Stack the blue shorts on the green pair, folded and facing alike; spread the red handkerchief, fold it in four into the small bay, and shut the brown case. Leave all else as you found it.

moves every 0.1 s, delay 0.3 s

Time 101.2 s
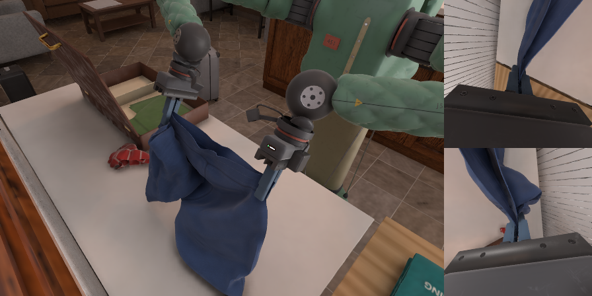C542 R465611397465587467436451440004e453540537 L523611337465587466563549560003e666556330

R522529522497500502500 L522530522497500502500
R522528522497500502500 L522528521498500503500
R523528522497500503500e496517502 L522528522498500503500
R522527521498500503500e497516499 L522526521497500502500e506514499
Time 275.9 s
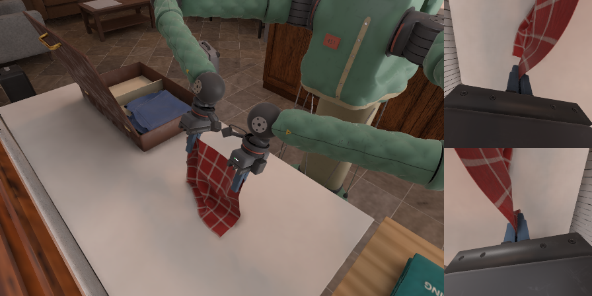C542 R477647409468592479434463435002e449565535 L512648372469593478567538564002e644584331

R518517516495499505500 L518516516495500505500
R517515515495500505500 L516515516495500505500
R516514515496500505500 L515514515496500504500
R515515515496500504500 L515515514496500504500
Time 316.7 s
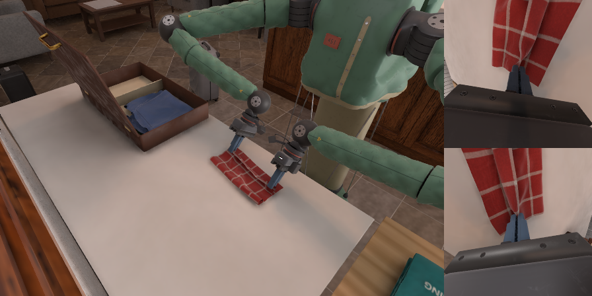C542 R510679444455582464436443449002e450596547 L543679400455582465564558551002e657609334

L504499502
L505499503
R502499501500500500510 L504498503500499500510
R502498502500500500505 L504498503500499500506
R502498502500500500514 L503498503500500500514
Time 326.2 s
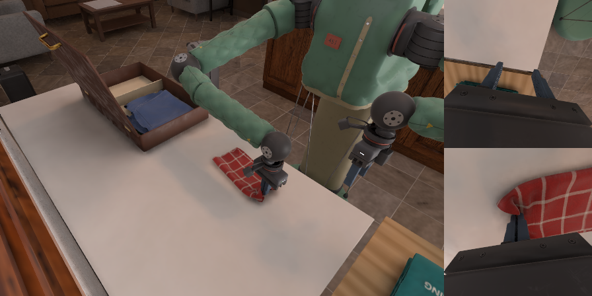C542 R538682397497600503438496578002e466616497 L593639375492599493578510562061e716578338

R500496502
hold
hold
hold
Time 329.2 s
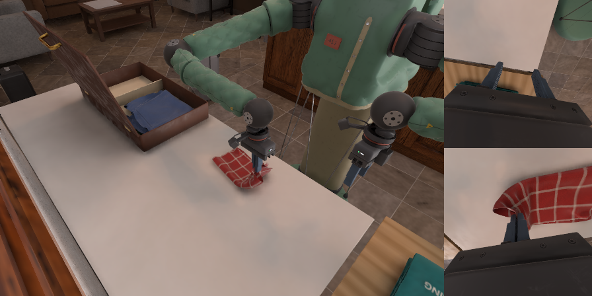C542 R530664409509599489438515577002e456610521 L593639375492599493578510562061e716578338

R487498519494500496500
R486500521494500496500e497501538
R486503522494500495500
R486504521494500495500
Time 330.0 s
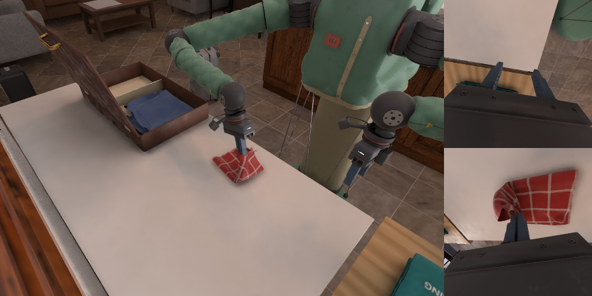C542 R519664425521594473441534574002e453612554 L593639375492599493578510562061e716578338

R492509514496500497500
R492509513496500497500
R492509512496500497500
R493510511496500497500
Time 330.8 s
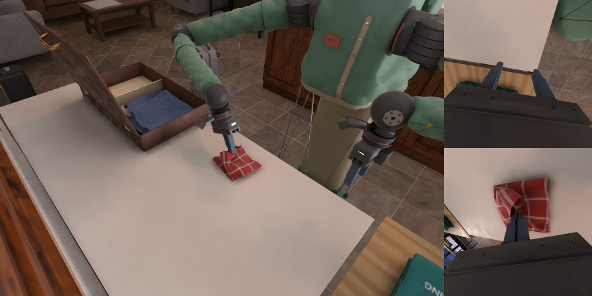C542 R511672435530588462445548568002e456614575 L593639375492599493578510562061e716578338

R499505504
R500501502
hold
hold
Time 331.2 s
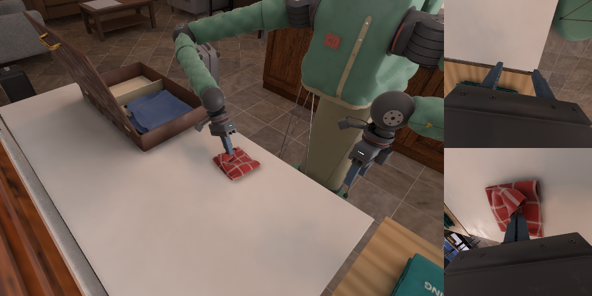C542 R510676437532586459446551567002e457615580 L593638375492599493578510562061e716578338

hold
hold
hold
R501498500
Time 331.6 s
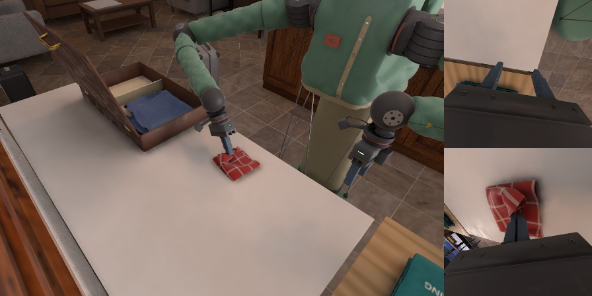C542 R510676437532586460446551567002e457615580 L593639375492599493578510562061e716578338

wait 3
R499500503495500496500
R498500504490500493500
R497499505489500492500
R497499504490500492500
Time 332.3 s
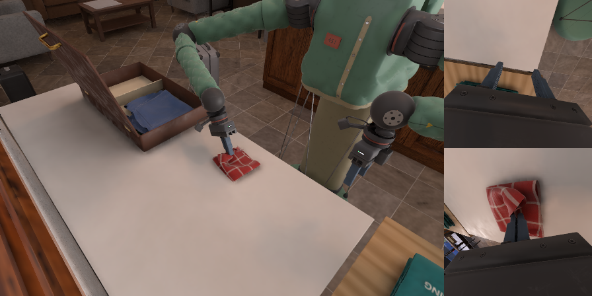C542 R510676437532586459446552567002e458615581 L593639375492599493578510562061e716578338

R497499504492500494500
R497499504494500496510
R498499504497500498506
R498499503499500499510
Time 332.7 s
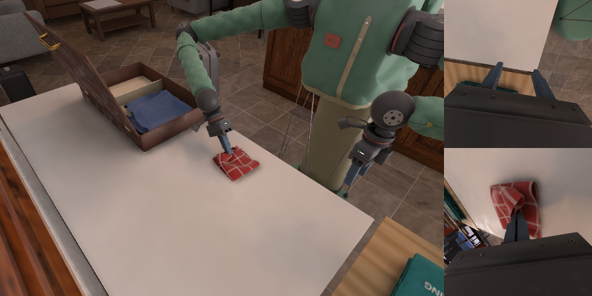C542 R509676438541575448453566558002e460616590 L593638375492599493578510562061e716578338

R499498503
R499497503500500500513
R498498503
R497498504
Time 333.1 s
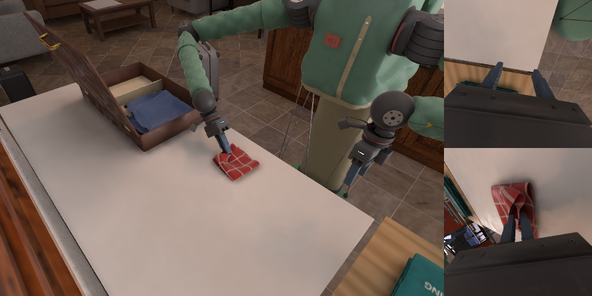C542 R507676440543572445455570556006e461616592 L593639375492599493578510562061e716578338

R496498506
R494497508
R492498510501500501500
R491498512501500501503
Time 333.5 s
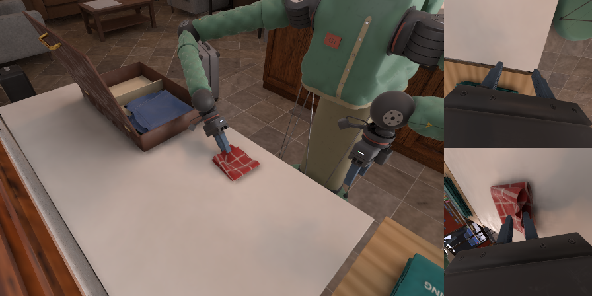C542 R506676441543572445455570556022e461615594 L593639375492599493578510562061e716578338

R490498512501500501500
R490497512501500501503
R491497511501500501500
R493497510502500501500
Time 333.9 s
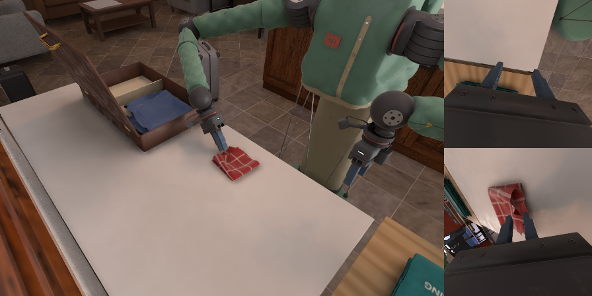C542 R503675445542572446454569556025e462613598 L593638375492599493578510562061e716578338

R495494508504500502500
R495489507505500504505
R496484506507500506500
R496480506509500508503e492488488
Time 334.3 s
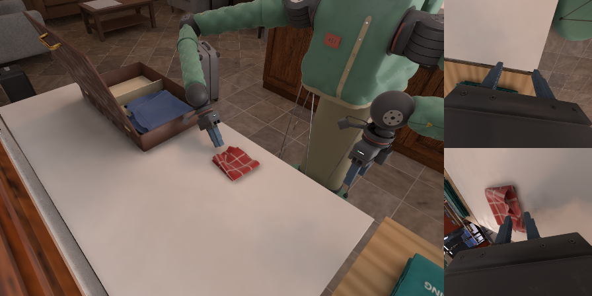C542 R499675449541575448453567558026e462610601 L593638375492599493578510562061e716578338

R497478504511500508500e490489484
R499478503511500509503e490491480
R502481500511500508500e489493476
R505483495511500508500e488496468
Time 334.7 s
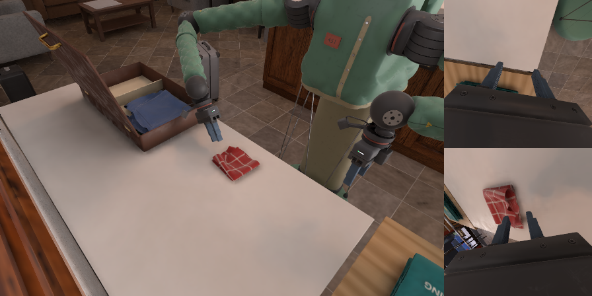C542 R497668451534583456448556565034e460605599 L593639375492599493578510562061e716578338

R510484488511500509500
R515484482512500509505
R520486477512500509500
R521487475511500509500
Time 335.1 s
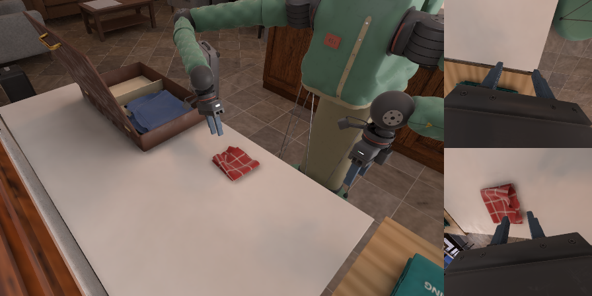C542 R498661450523592470442538572037e456603587 L593638375492599493578510562061e716578338

R515490484507500506500
R506495495
hold
hold
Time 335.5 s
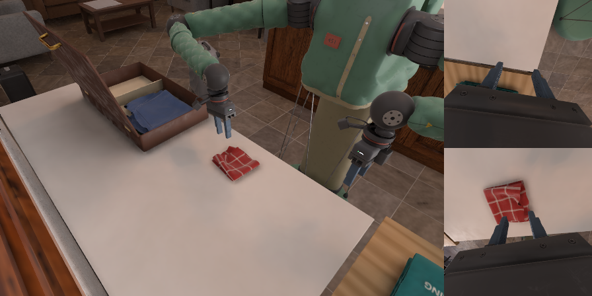C542 R505656440511598485439519577042e451603565 L593639375492599493578510562061e716578338

hold
hold
R500500500
R500500500
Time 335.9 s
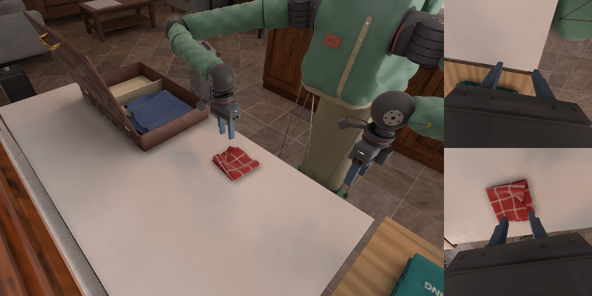C542 R506655440510598486439518577042e451603564 L593638375492599493578510562061e716578338

hold
hold
hold
R509503491503500502500
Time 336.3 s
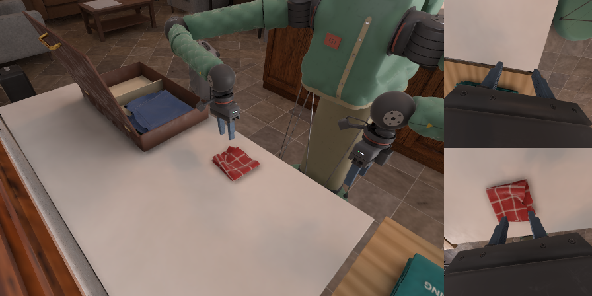C542 R506655440511598486439518577042e451603564 L593639375492599493578510562061e716578338

R518507481506500505500
R523509475507499506500e500505441
R521509477507499505500
R518510481506500505500
R516511485505500504500
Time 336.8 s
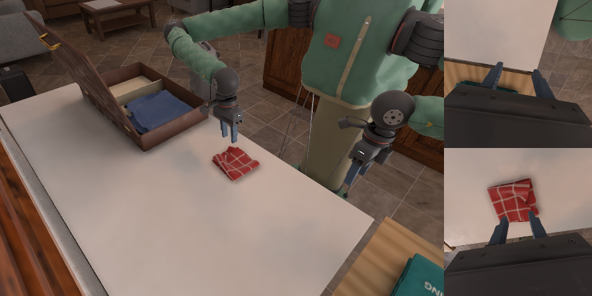C542 R511658435506599491438511578042e451605549 L593638375492599493578510562061e716578338

R513512488504500504500
R512513489503500503500
R509515491503500503500
R508516493503499502500
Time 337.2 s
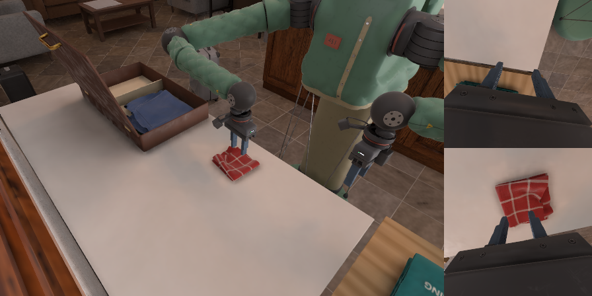C542 R518663427500600500437500578042e453607533 L593639375492599493578510562061e716578338

R507518494502499502500
R506519495502499502500
R504518498e505507488
R502517499
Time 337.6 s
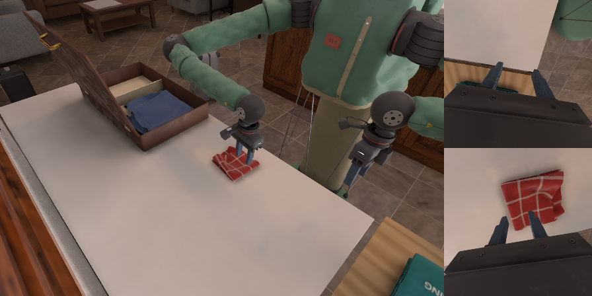C542 R522669422496600505437494577042e456611525 L593639375492599493578510562061e716578338

R500514500500500500500
R500512501
R501510501
R501508501
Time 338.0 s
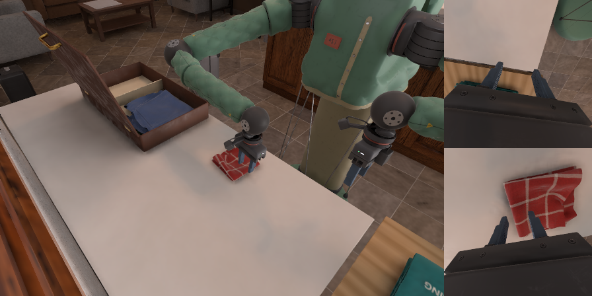C542 R523678421494600506436492577042e457614522 L593639375492599493578510562061e716578338

R500505501
hold
hold
hold
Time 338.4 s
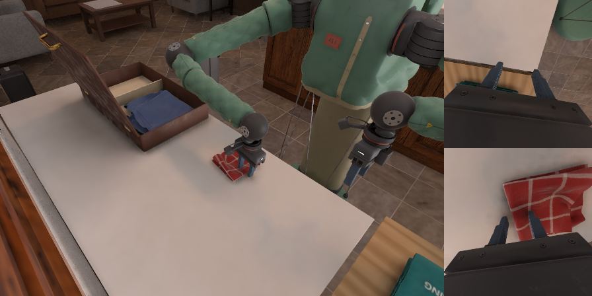C542 R523682421494600507436491577042e458616522 L593639375492599493578510562061e716578338

hold
R500498502
hold
R500498502
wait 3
R499499502500500500497
R499500503500500500491
R498500503
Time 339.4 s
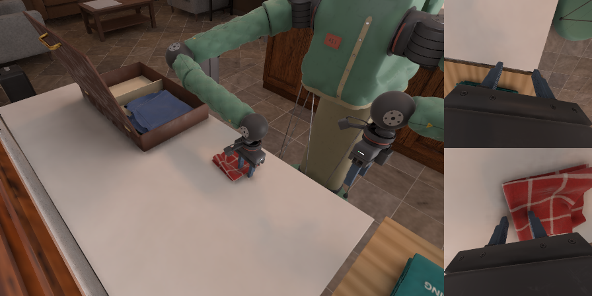C542 R523682421494600506436492577042e457616523 L593639375492599493578510562061e716578338

R499500503500500500490
R498499503
R499499504500500500490
R498499504
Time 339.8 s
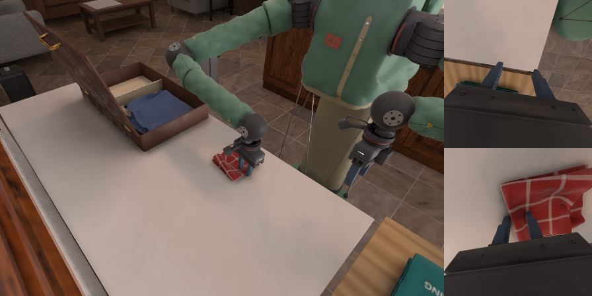C542 R522682422495600507436491577023e457616524 L593639375492599493578510562061e716578338

R499499503500500500493
R499499503
R499499503
R499499503
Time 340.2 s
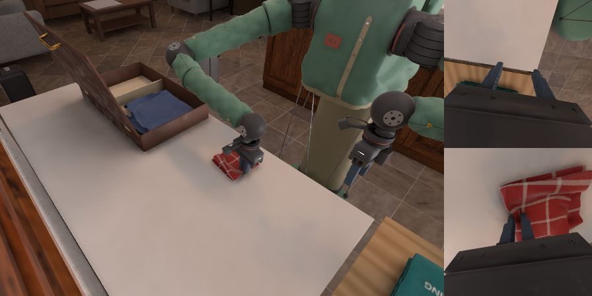C542 R522682423494600507436491577009e457615525 L593639375492599493578510562061e716578338

R499499503
R499499502
R499498502
R499497502
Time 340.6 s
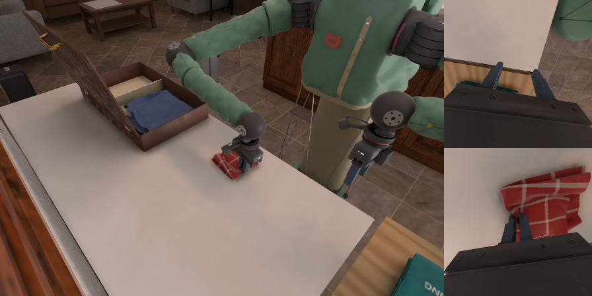C542 R521682423494600507436491577009e457615526 L593639375492599493578510562061e716578338

R500496502
hold
hold
hold
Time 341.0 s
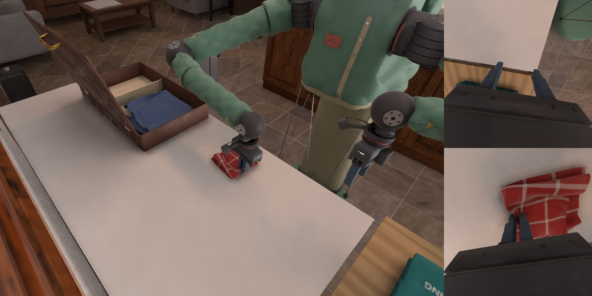C542 R521682424495600507436491577009e457615526 L593639375492599493578510562061e716578338

R499494502
R498488503499500500500
R497484504
R496483505e496491503
R496482506499500500500e496490504
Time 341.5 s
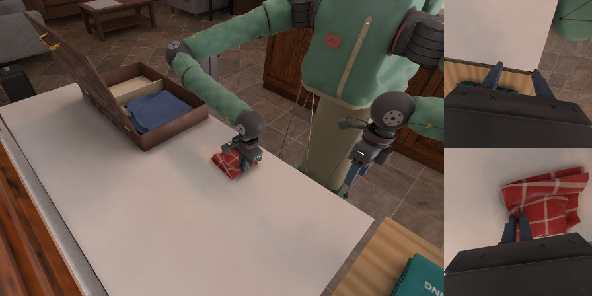C542 R521680424495600507436491577009e456614527 L593639375492599493578510562061e716578338

R495481507499500499500e496490507
R493478509498500499500
R490476511498499498500
R488474514498498497500
